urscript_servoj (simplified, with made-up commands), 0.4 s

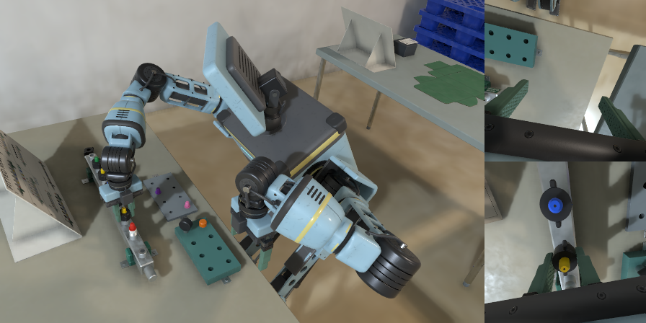R joints 148 19 -120 87 -63 72 141, 558 -103 94, 0 1 -100, -100 -9 0, 32. L joints 158 63 -92 121 120 -106 62, 381 290 257, 0 1 -100, 0 100 1, 110. Torso joints 329. Base. Camera 783 802 994, -46 -65 -60, -85 52 8
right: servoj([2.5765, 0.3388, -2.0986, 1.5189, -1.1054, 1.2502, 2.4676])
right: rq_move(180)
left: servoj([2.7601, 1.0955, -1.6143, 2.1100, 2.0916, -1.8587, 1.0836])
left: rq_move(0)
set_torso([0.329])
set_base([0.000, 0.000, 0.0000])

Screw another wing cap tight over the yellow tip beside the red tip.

right: servoj([2.5774, 0.3393, -2.1005, 1.5175, -1.1042, 1.2495, 2.4822])
right: rq_move(122)
set_base([0.000, 0.000, -0.0001])
